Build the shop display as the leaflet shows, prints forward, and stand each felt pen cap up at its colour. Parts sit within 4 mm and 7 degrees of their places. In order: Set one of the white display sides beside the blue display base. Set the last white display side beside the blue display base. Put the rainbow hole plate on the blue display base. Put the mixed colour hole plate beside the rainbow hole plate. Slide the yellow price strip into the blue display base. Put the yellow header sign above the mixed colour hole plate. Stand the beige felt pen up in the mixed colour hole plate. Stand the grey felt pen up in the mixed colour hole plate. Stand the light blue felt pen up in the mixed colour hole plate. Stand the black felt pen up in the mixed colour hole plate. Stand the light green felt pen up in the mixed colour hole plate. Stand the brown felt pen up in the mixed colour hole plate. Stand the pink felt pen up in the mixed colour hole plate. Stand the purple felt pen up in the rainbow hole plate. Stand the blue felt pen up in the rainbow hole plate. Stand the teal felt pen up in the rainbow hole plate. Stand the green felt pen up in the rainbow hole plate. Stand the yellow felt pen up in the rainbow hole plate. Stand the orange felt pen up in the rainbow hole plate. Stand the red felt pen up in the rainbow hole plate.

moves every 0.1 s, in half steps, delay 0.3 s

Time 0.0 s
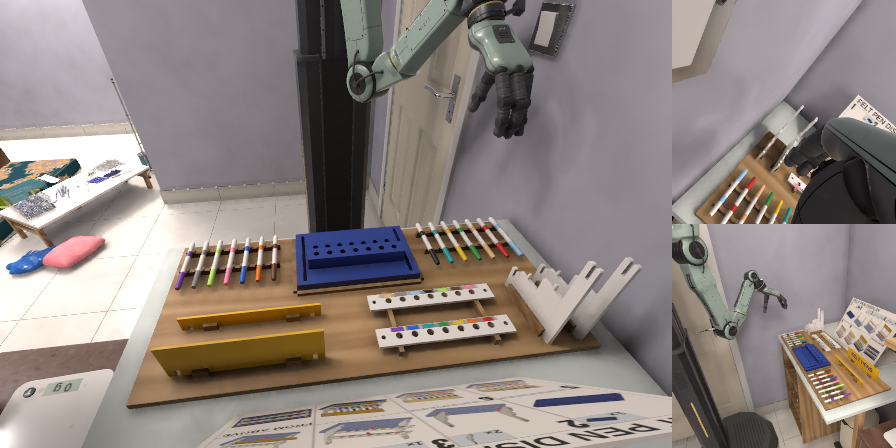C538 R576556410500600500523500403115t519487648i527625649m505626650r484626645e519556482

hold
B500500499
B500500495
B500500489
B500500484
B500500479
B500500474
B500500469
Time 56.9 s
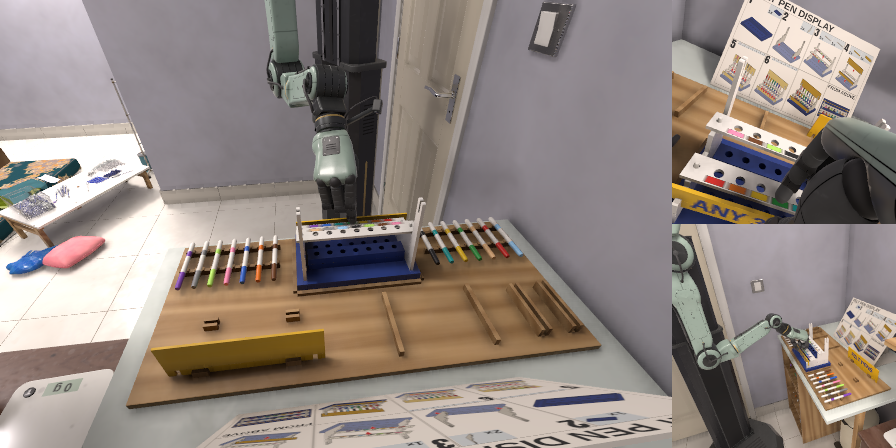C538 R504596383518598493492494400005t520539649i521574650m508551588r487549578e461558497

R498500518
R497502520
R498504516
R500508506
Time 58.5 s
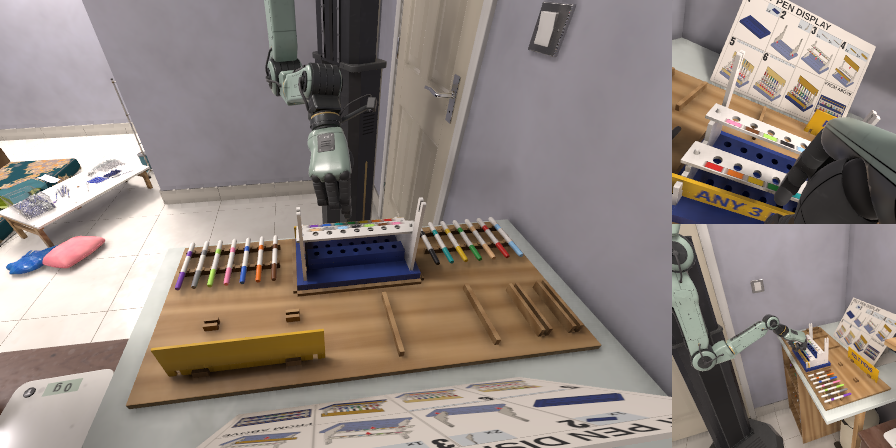C538 R502596387518598493492494400003t520540649i521572650m508553590r487549579e459558501

R484444480499500503500
R475440456500500504500t500498500i500502500
R467442437500500504500t500497500i500503500
R461444427498500505500t500497500i499503500
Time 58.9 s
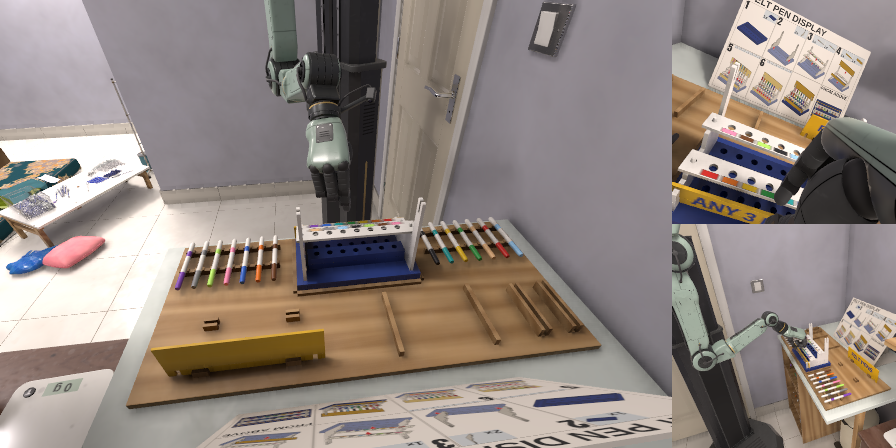C538 R500588386517598492492494401003t520540649i521572650m508553590r487549579e460558499

R460446423498500505500
R457446422498500507500
R455452423500500506500
R454460419500500506500
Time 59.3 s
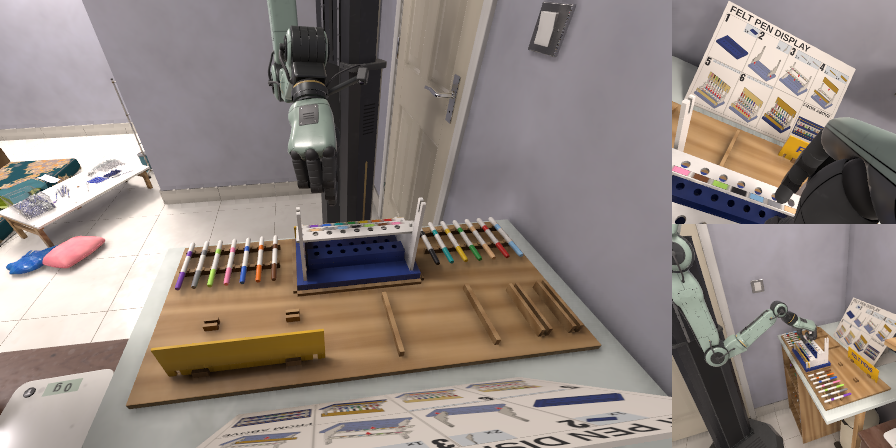C538 R492576371514599491492492401008t520537649i521575650m508553590r487549579e464557483

R453476415498500507500
R452492413498500507500
R454512415500498504500
R459530415500498504500
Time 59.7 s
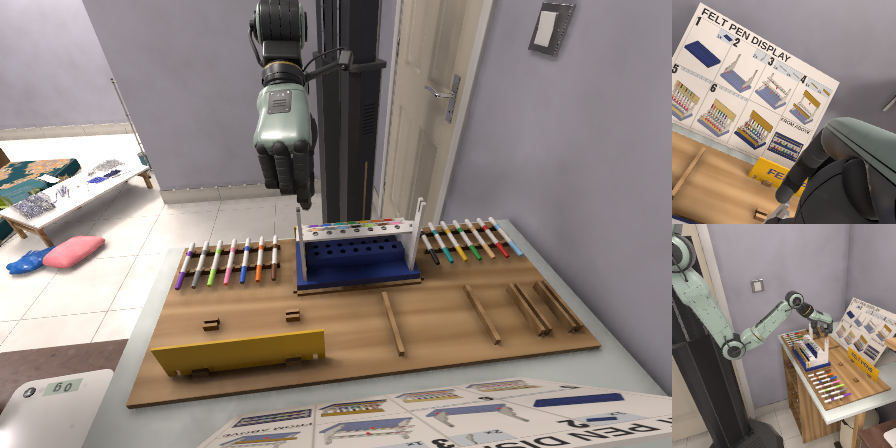C538 R482568353509599492493492401008t520537649i521575650m508553590r487549579e465553464

R462544418498500507500
R464552422498500507500
R464556422498500505500
R466558423498500505500
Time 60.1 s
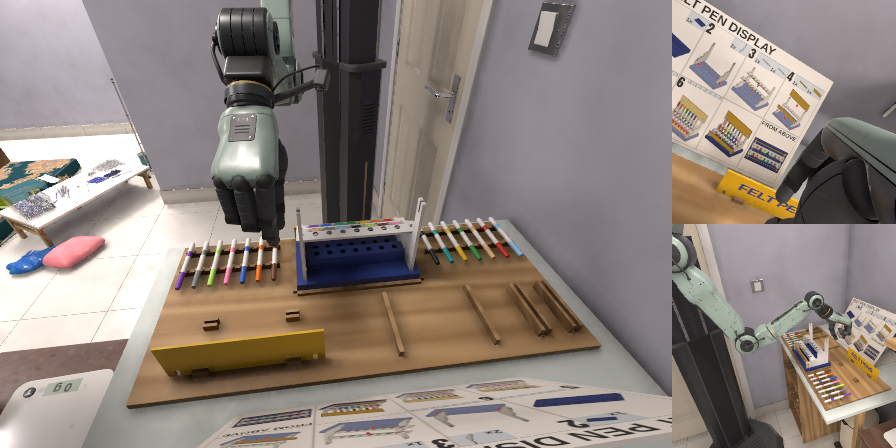C538 R472573334506600493495493400008t520537649i521575650m508553590r487549579e463548449

R469560430498500505500
R473560442498498505500
R482556464
R492546486
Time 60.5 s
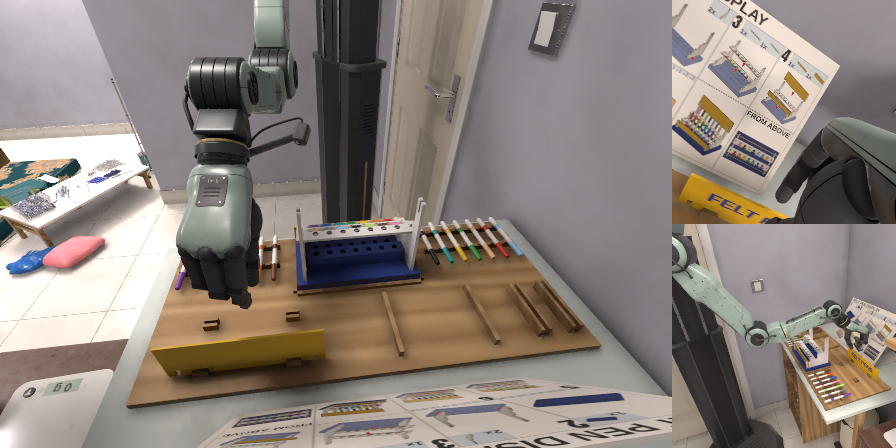C538 R464586317502600494495494400008t520537649i521575650m508553590r487549579e461540437

R499528498
hold
hold
hold
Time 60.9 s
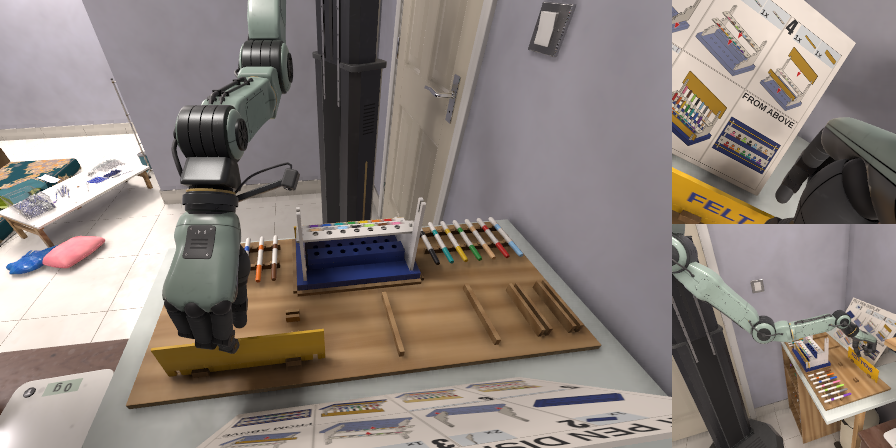C538 R462595312501600493496493400008t520537649i521575650m508553590r487549579e460537432

R500520500
R500536500
R500536500
R500526500
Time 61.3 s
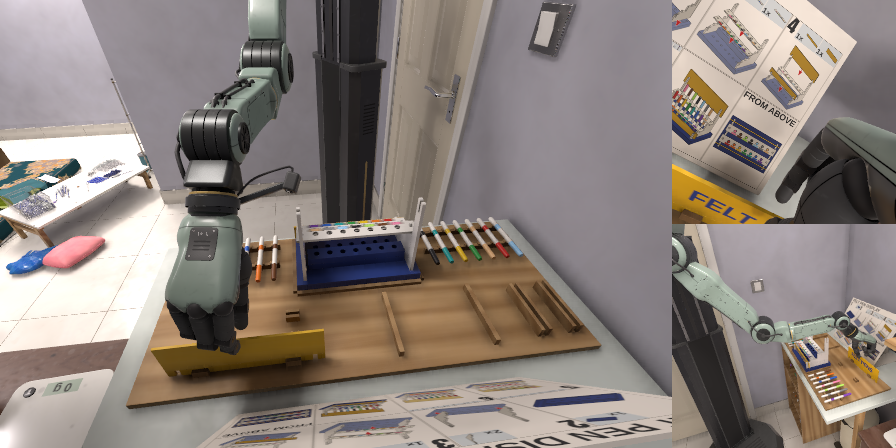C538 R462597312500600493496493400008t520537649i521575650m508553590r487549579e460537432

R501514502
R501504502
hold
Rt500502500i500498500
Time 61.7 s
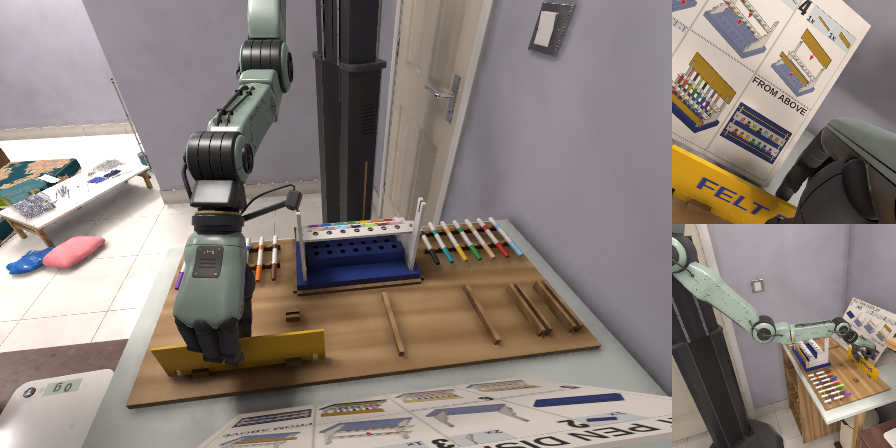C538 R462603312501600493496493400008t520537649i521575650m508553590r487549579e460537432

Rt500506500i501494500
hold
Rt500505500i501494500
Rt500504500i501494500
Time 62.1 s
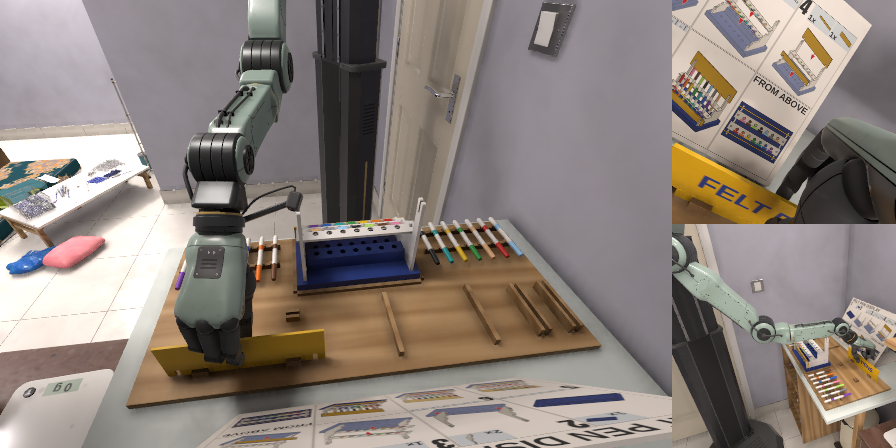C538 R462603312501600493496493400005t520539649i521573650m508553590r487549579e460537432

Rt500504500i501494500
Rt500504500i501494500
Rt500505500i500497500
Rt500503499i500496499m500500499
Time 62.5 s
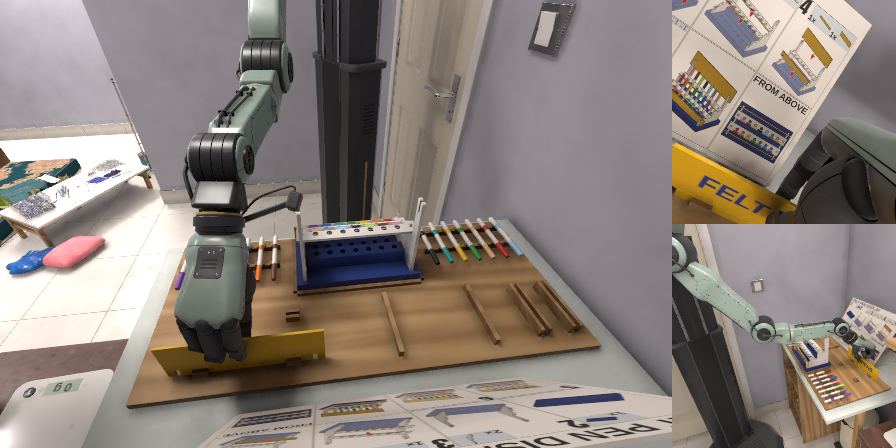C538 R462603312501600493496493400000t520544649i522566651m508553590r487549579e460537432

Rt501506497i501492497m500499496r500500497
R500498500r500500496
R500478500t501509498i502491498m500500496
R503454501i501492498m500500496r500500497
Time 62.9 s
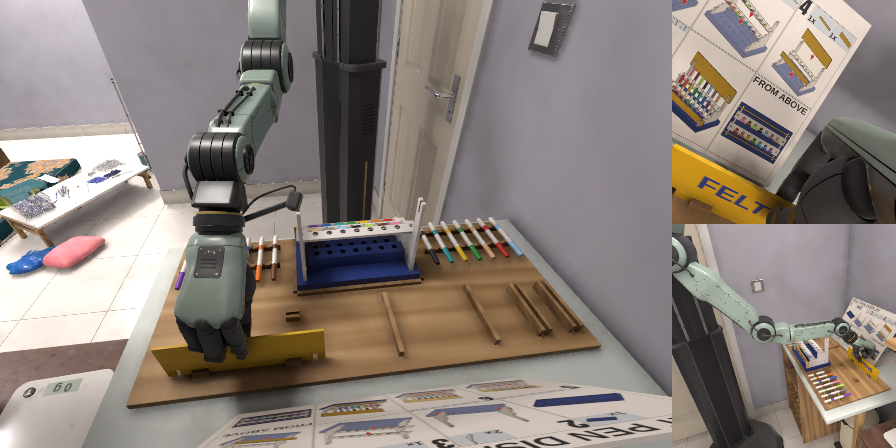C538 R462603312501600493496493400000t520545649i522564651m508552589r487549579e460537432

R513436512m500500496r500500497
R529428525
R545430540503502501500m500500496r500501497
R559436552
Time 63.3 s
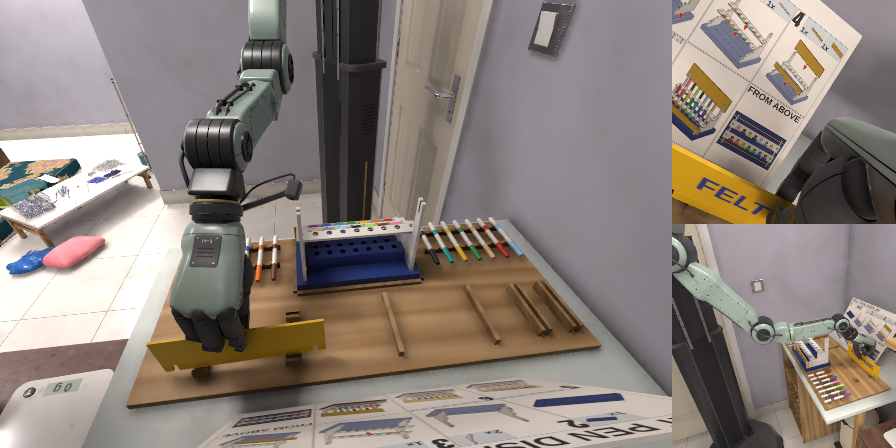C538 R463594313501600492496492400000t519546649i522564651m508552583r487549574e461539434

R565440559504500500500m500501497r500501497
R566442560
R564442561m500501499r500501498
R565442563504500500500
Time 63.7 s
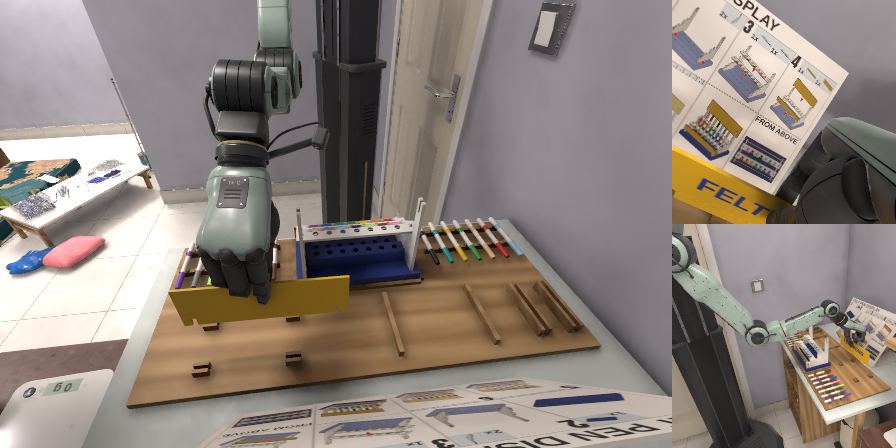C538 R475580324500600493495493400000t519545649i522564651m508552579r487550571e465544442

R565442563
R565444563504500499500
R566446565
R563446564
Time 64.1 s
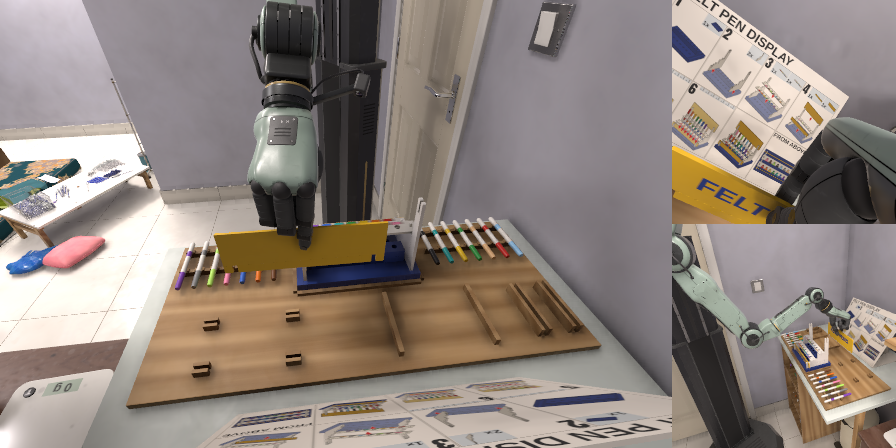C538 R489567337500600494495494400000t519545649i522564651m508553578r487551569e471547448

R556452558
R546466549
R532494533
R520520518
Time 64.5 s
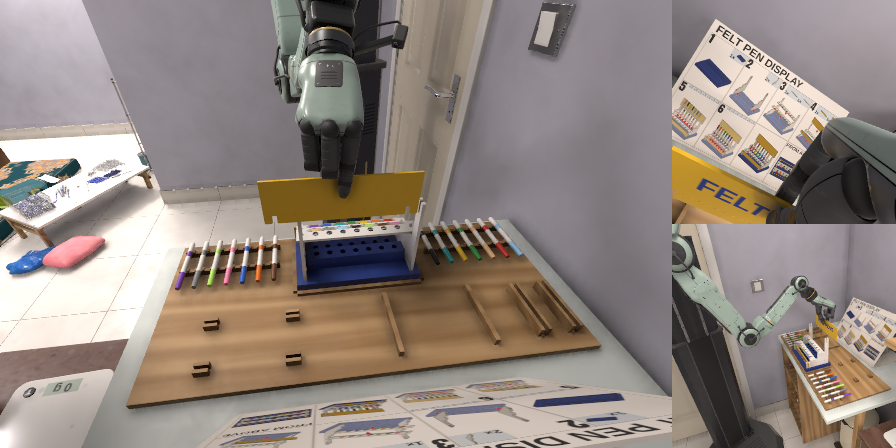C538 R502555351500600494495494400000t519545649i522564651m508553578r487551569e476548452

R507520508
R503506501502500499500
hold
hold
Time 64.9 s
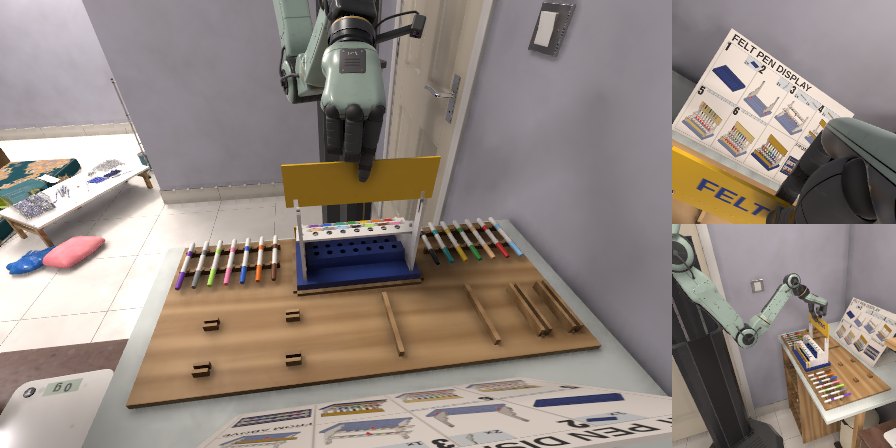C538 R507557356500600495495495400000t519545649i522564651m508553578r487551569e477549455

R501500502497500499500
R501502504496500500500
R501512504
R501524502
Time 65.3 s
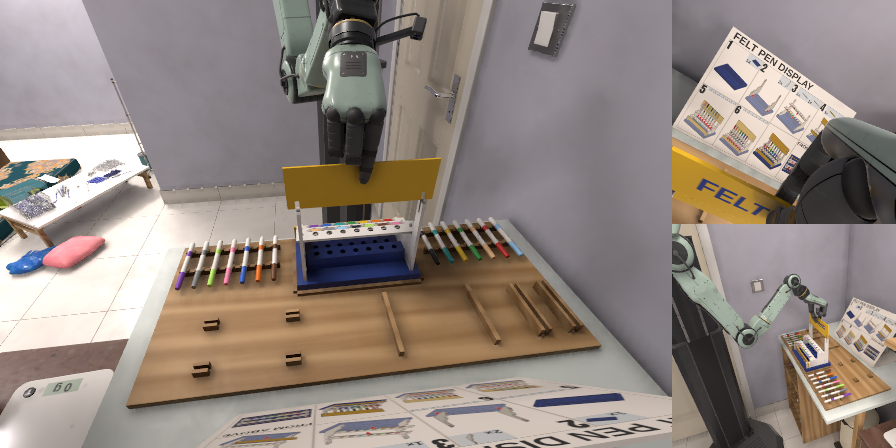C538 R507557356501600495495495400000t519545649i522564651m508553578r487551569e477549455

R500528500
R500524500
R498514501
hold
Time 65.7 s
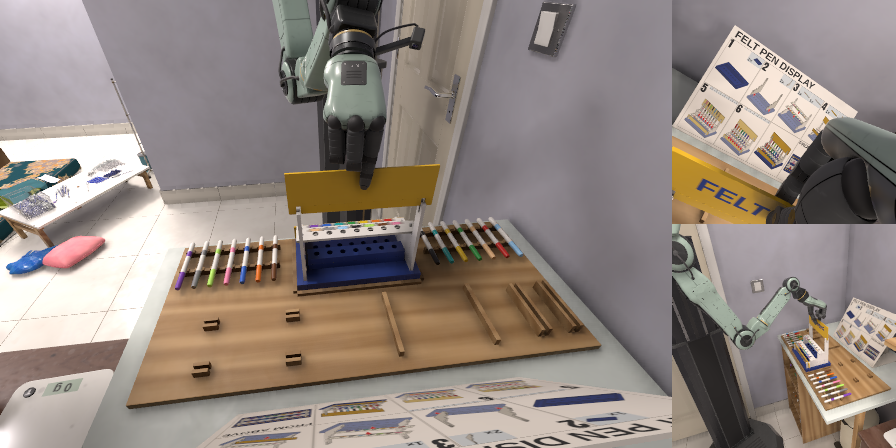C538 R507561356501600494495494400000t519545649i522564651m508553578r487551569e476550458

hold
R500500500
hold
R500508500
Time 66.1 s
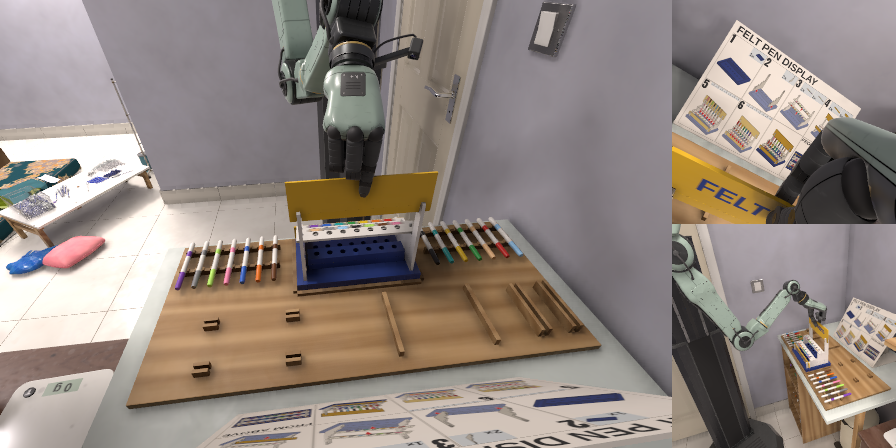C538 R507563356501600494495494400000t519545649i522564651m508553578r487551569e476551459

R500516500
R500518500
R500516500t501507498i501495499
R500512500t500502499i500498499
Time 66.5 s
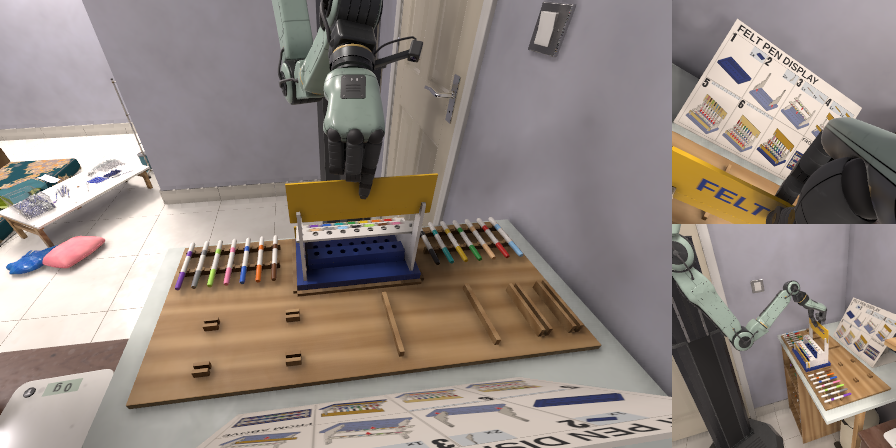C538 R507565356501600494495494400000t519545649i522564651m508553578r487551569e475551460

Rt500499500i500501500
hold
hold
Rt500500499i499503501
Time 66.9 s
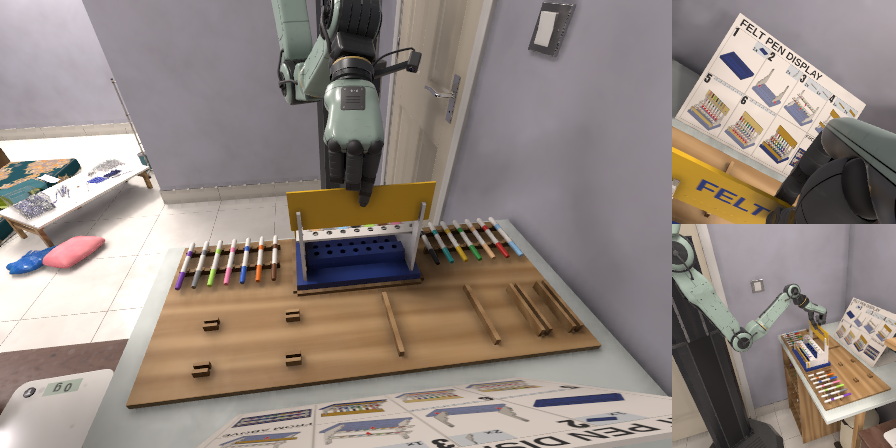C538 R507568356501600494495494400000t519543650i522562650m508553578r487551569e475552461

Rt500498500i499507501
Rt500495499i498515501m500499503r500499503
Rt500494500i498514499m500499507r500499506
Rt500497500i499507499m500499508r500498508
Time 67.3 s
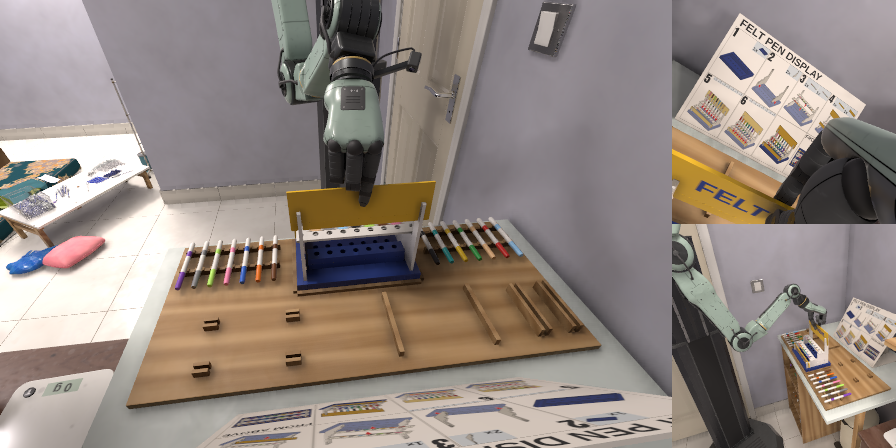C538 R507568356501600494495494400000t519542649i522564651m508553578r487551569e475552461

Rt500501500i500500499m500500506r500499506
R501494502r500499504
R503474501m500500503r500500503
R511456502500494500500
